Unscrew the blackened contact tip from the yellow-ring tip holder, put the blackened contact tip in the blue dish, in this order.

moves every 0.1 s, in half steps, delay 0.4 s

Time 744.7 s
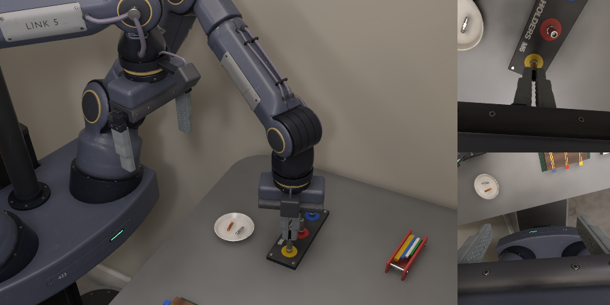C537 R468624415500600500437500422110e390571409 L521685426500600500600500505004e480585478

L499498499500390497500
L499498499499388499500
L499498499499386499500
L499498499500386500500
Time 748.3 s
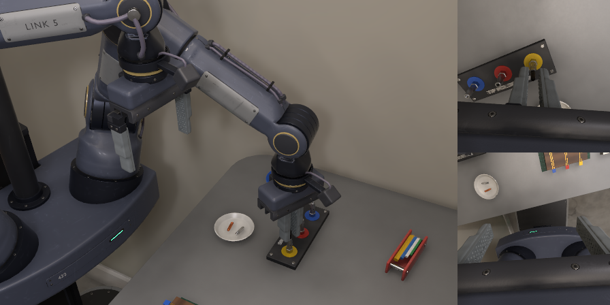C537 R468625415500600500437500422110e390571409 L520684425500600500407500462012e460584455

L497498500499612501500
L497500500499612501500
L499500501500612500500
L499500501500610500500
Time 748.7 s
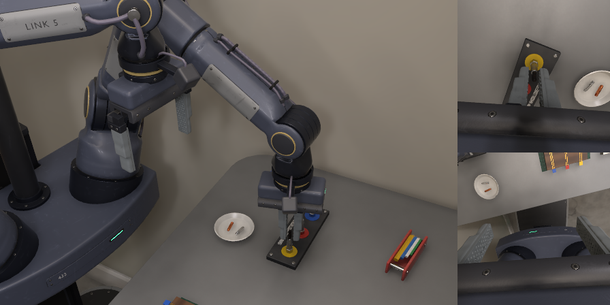C537 R468625414500600500437500422110e390571409 L521685425500600500410500543012e466583462

L497498500500610500500
L497498500500612500500
L499498501500610500500
L499498501500612500500
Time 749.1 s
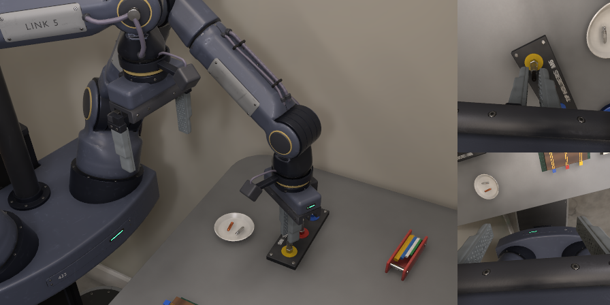C537 R468625415500600500437500422110e390571409 L521685425500600500470500595012e471583468

L499498501500614500500
L497500500500612500500
L497498500500610500500
L497498500500612500500
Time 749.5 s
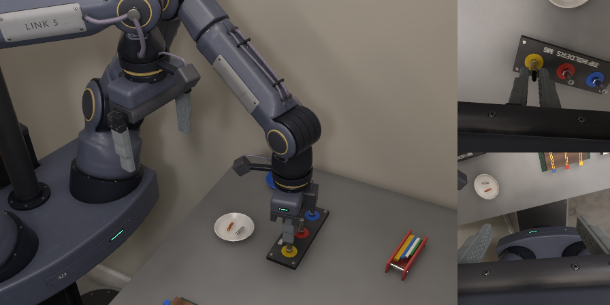C537 R468625415500600500437500422110e390571409 L521685425500600500550500587012e476583474

L499498501500612500500
L499498501500612500500
L497498500500610500500
L497498500500612500500
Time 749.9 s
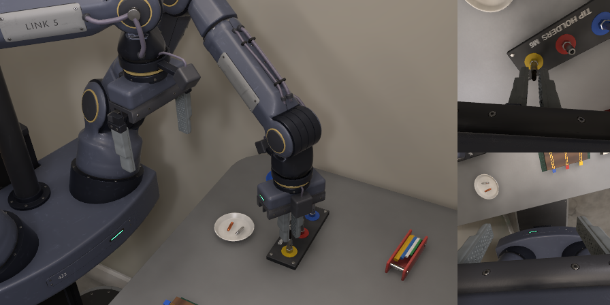C537 R468625415500600500437500422110e390571409 L520685425500600500598500522012e480585479

L499500499500612500500
L500500500500612500500
L499498501500612500500
L497498500500612500500
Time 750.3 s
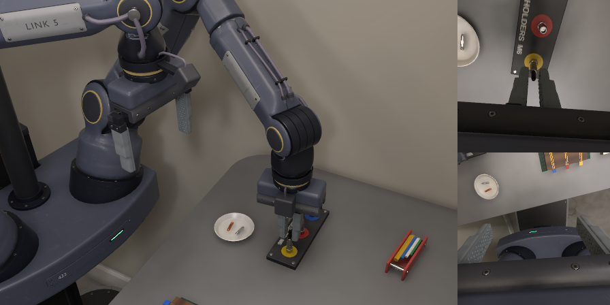C537 R468625415500600500437500422110e390571409 L520685425500600500582500443012e484587483

L497498500500598500500
L497498500500580500500
L499498501500548500500
hold
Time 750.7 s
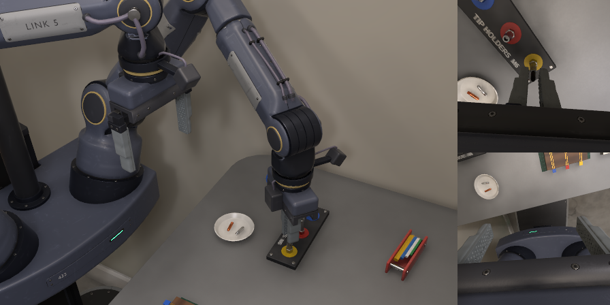C537 R468625415500600500437500422110e390571409 L521685425500600500514500401012e488590487

hold
L497498500499500499487
hold
hold
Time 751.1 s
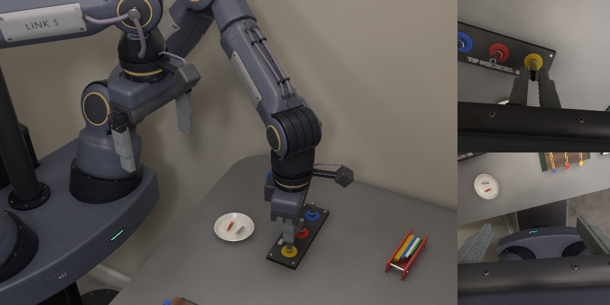C537 R468625415500600500437500422110e390571409 L521685425500600500467500406012e489591488

hold
hold
hold
L497500500500496500500
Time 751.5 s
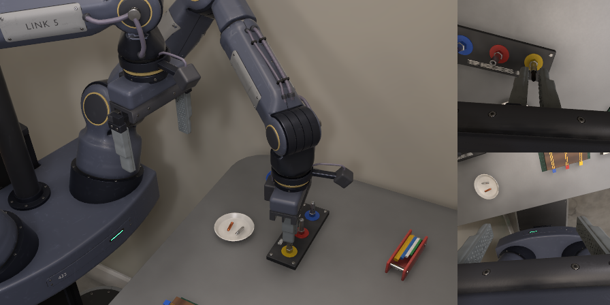C537 R468625415500600500437500422110e390571409 L521685425500600500466500406012e489591489

L497500500500472500500
L497500500500444500500
L497500500500416500500
L497500500500398500500
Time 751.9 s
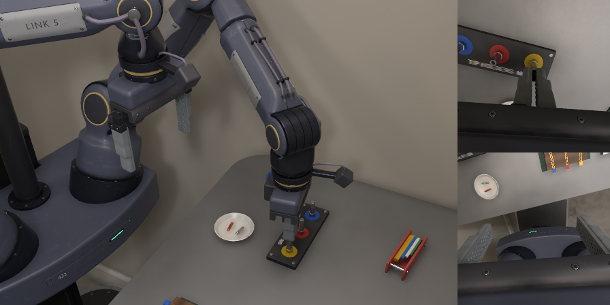C537 R468625415500600500437500422110e390571409 L521685426500600500466500406004e489591489

L497500500500392500500
L497500500500390500500
L497500500500390500500
L499500499500390500500
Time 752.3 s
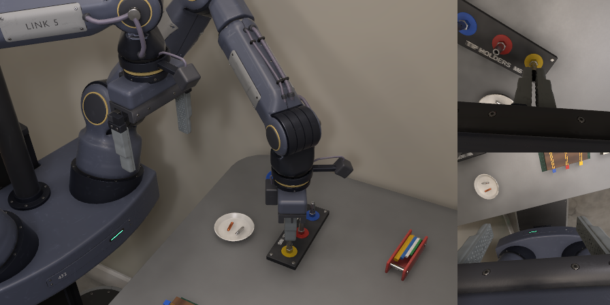C537 R468625415500600500437500422110e390571409 L521685426500600500513500401004e487589486

L499500499500388500500
L499500499500388500500
L499500499500388500500
L499500499499388499500
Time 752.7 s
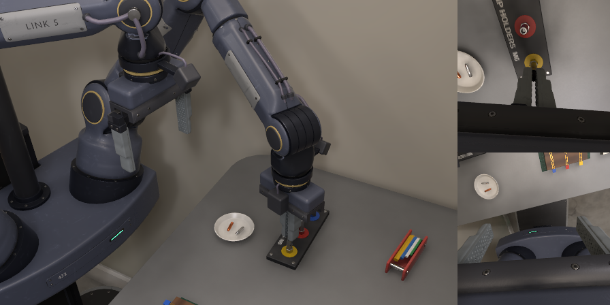C537 R468625415500600500437500422110e390571409 L521685426500600500581500442004e483587482

L499500499499386499500e476490473
L499500499500388500500
L499500499500386500500
L499500499499390499500
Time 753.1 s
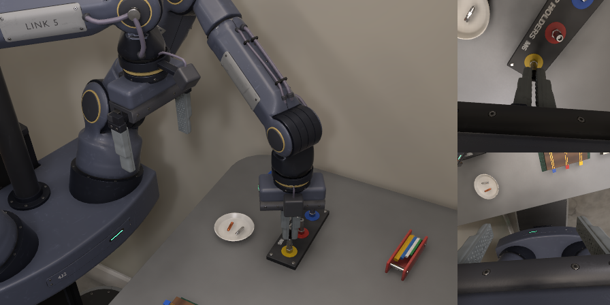C537 R468625415500600500437500422110e390571409 L520685426500600500598500520004e479585478

L499500499499388499500
L499500499500388500500
L499500499500390500500
L499500499500388500500
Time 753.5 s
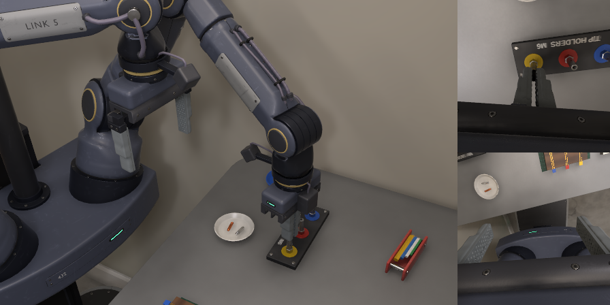C537 R468625415500600500437500422110e390571409 L520685426500600500551500586004e475583473

L500500500500388500500
L500500500501386499500
L500498500501386499500
L500498500500388497500
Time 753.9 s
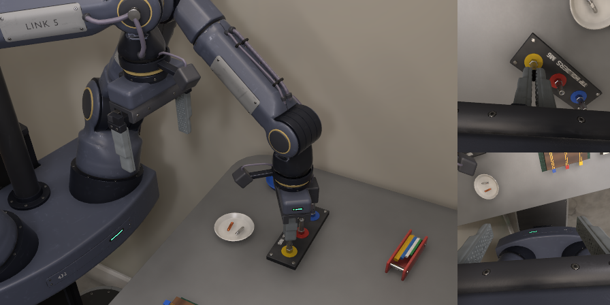C537 R468625415500600500437500422110e390571409 L520684426500600500481500598004e471583469

L499498501499390499500
L499498501500388500500
L499496501501386499500
L497496500501388499500
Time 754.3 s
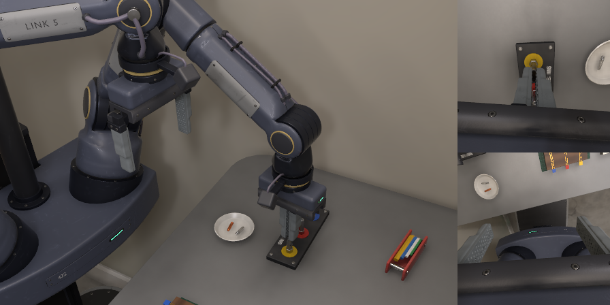C537 R468625414500600500437500422110e390571409 L520684425499600500410499544004e465583461

L497496500500402500500
L497496500500420500500
L497494500500452500500
hold
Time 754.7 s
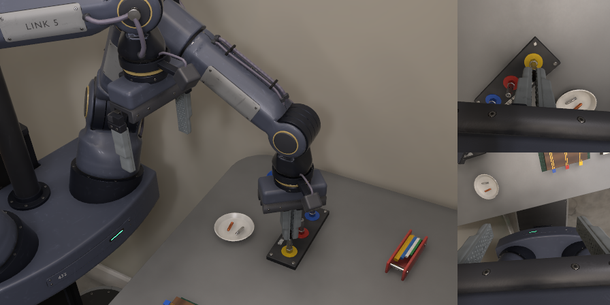C537 R468625414500600500437500422110e390571409 L521684425500600500404500473004e461584455

L497494500500498500500
hold
L497498500
hold
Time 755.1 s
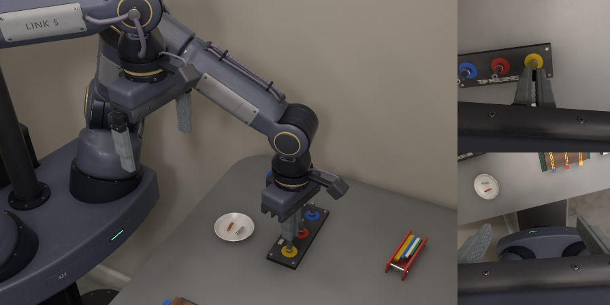C537 R468625415500600500437500422110e390571409 L521684425500600500434500425004e457586450

hold
hold
hold
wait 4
L497498500500500500510
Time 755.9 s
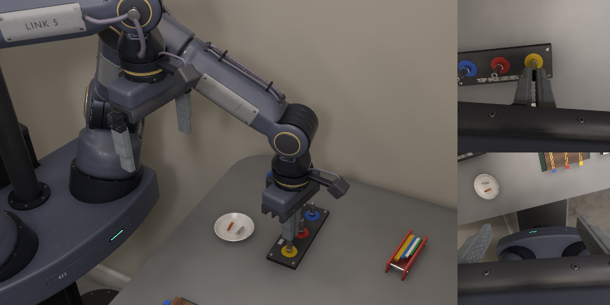C537 R468625415500600500437500422110e390571409 L521684425500600500435500424004e457586450

L497498500500500500508
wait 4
L499498501500516500500
L499496501500544500500
L499496501500574500500
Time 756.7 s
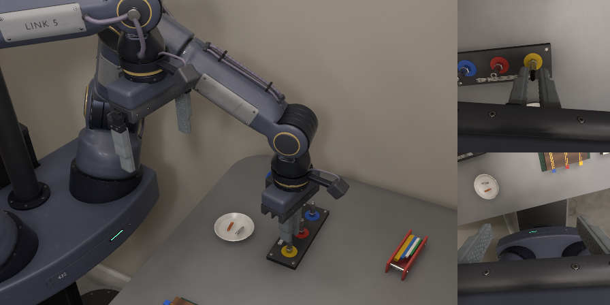C537 R468625414500600500437500422110e390571409 L520684425500600500435500424012e457586449

L499498501500596500500
L499500501500608500500
L499500501500610500500
L499500501500610500500
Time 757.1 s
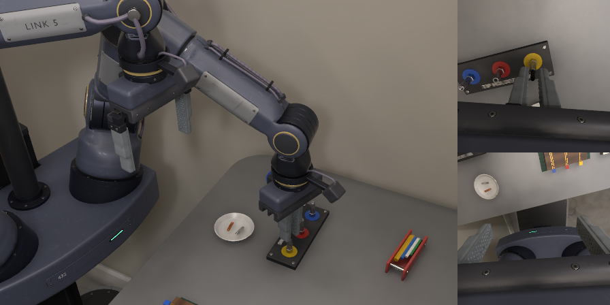C537 R468625414500600500437500422110e390571409 L520684425500600500420500440012e458585451

L499498501500614500500
L497498500500610500500
L499498499500610500500
L499500499499612501500
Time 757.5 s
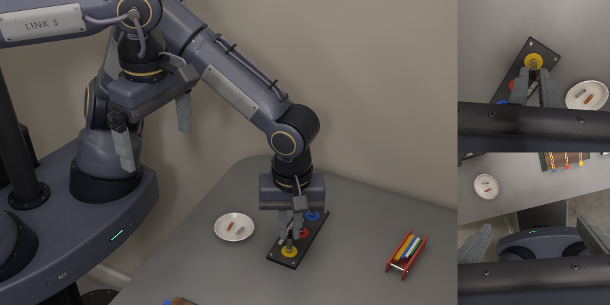C537 R468625415500600500437500422110e390571409 L520684425500600500401500515012e463583458

L499500501499612501500
L499500501500614500500
L499498501500610500500
L497498500500612500500
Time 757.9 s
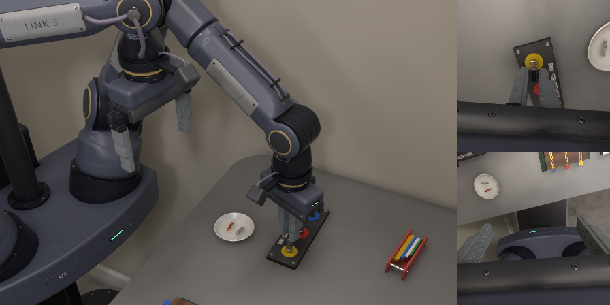C537 R468625415500600500437500422110e390571409 L521684425500600500452500588012e470582467

L497498500500610500500
L497498500500612500500
L499498501500610500500
L499498501500610500500
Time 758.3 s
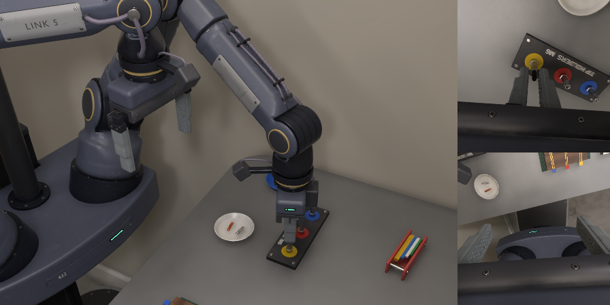C537 R468625415500600500437500422110e390571409 L521685425500600500533500594012e475583473

L499500501500610500500
L497498500500610500500
L497498500500614500500
L499498501500612500500
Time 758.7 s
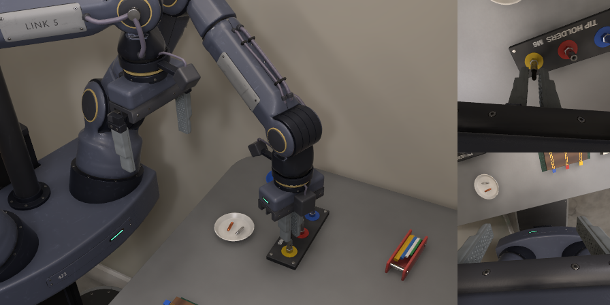C537 R468625415500600500437500422110e390571409 L521684425500600500588500548012e478584476

L499498501500610500500
L497498500499610499500
L497500500499614499500
L499500501500612500500
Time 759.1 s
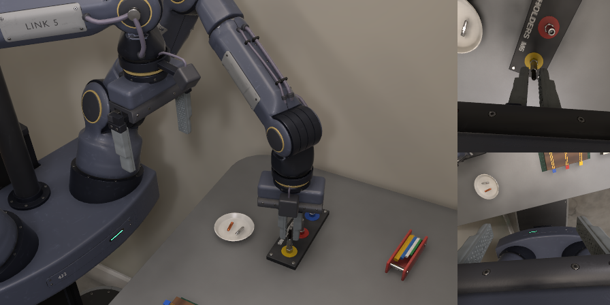C537 R468625415500600500437500422110e390571409 L521684425500600500591500459012e483586482

L497498500500612500500
L497498500500602500500
L497498500500588500500
L499500501500562500500
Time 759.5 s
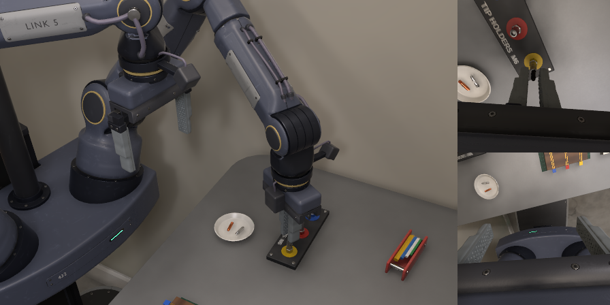C537 R468625415500600500437500422110e390571409 L521685425500600500531500405012e487589486

L497498500500530500500
L497498500
hold
L499498499500498500487
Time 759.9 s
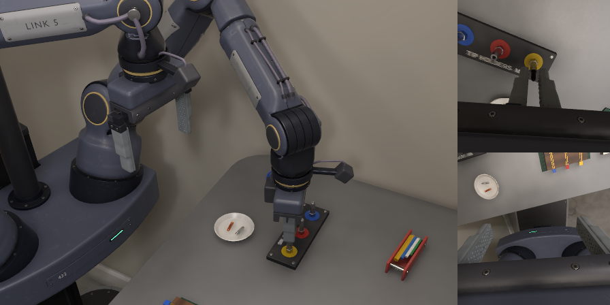C537 R468625415500600500437500422110e390571409 L521685425500600500469500405012e489591489

hold
hold
hold
hold
hold
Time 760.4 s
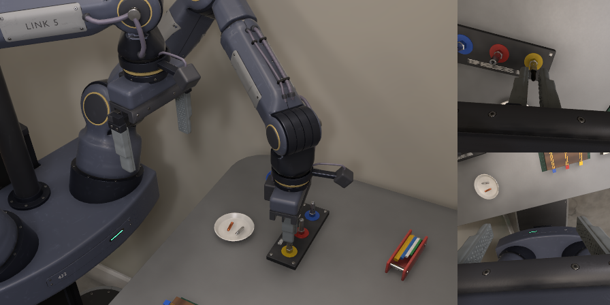C537 R468625415500600500437500422110e390571409 L521684425500600500466500406012e490591488

L497498500
hold
L497498500500484500500
L497498500500456500500
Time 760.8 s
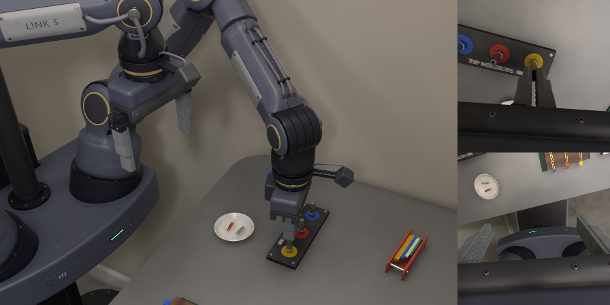C537 R468625415500600500437500422110e390571409 L521684426500600500466500406004e490591489

L497498500500428500500
L497498500500404500500
L497498500500394500500
L497498500500386500500
L497498500501388499500
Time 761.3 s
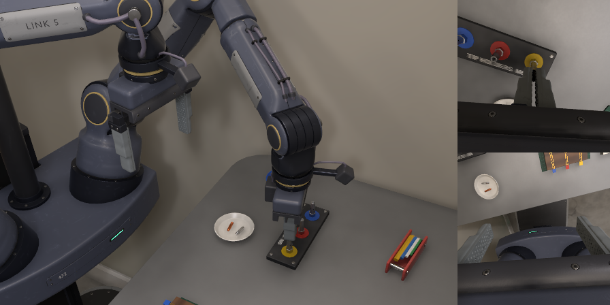C537 R468625415500600500437500422110e390571409 L521684426500600500488500401004e488590487

L497498500501386499500
L499498499500390500500
L499498499500390500500
L499498499500388500500
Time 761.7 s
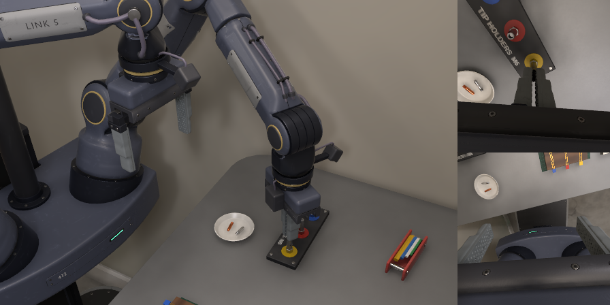C537 R468625415500600500437500422110e390571409 L521684426500600500562500422004e485587484

L499498499499386499500
L499498499499386499500
L499498499500388500500
L499498499500388500500
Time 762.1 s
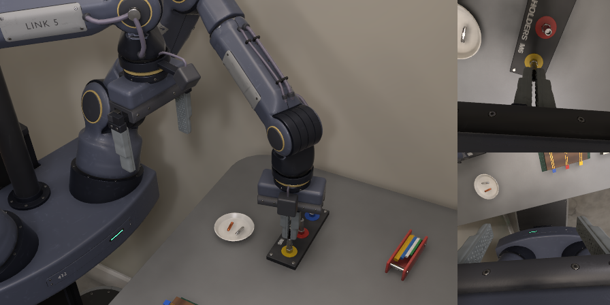C537 R468625415500600500437500422110e390571409 L521684426500600500600500491004e481585480

L499498499500388500500
L499498499500388500500e476494470
L499498499500388500500
L499498499501390499500
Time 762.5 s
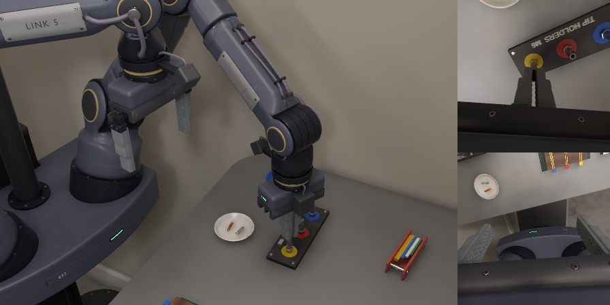C537 R468625415500600500437500422110e390571409 L520684426500600500573500568004e477584476

L499498499500388497500
L499498499499386499500
L500498500499388499500
L500498500500388500500
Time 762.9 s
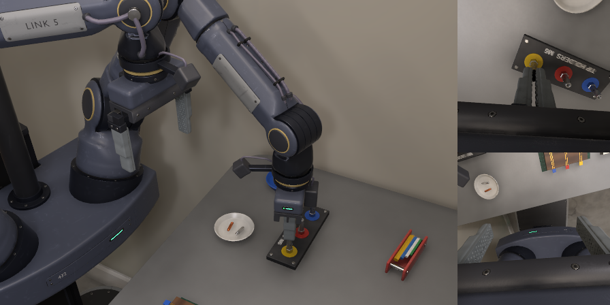C537 R468625415500600500437500422110e390571409 L520684426500600500500500600004e472583470

L500498500500390500500
L500498500500386500500
L497498500501388499500
L497496500501390499500
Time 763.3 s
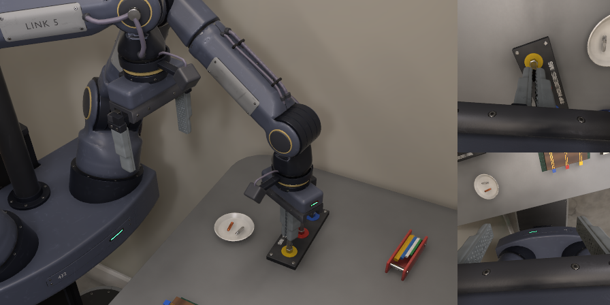C537 R468625415500600500437500422110e390571409 L520684425500600500426500568004e467582464

L497496500501388499500
L497496500500396500500
L497494500499412499500
L497494500500440500500
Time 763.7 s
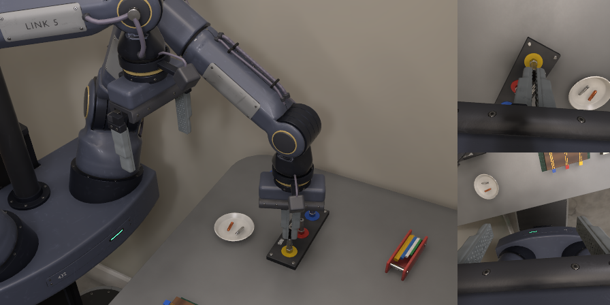C537 R468625415500600500437500422110e390571409 L521684425500600500400500502004e463583458

L497494500500472500500
hold
hold
L497498500500500500500
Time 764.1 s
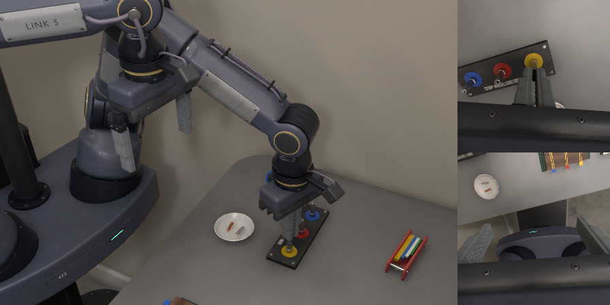C537 R468625415500600500437500422110e390571409 L521684425500600500430500429004e458586451

hold
hold
hold
hold
hold
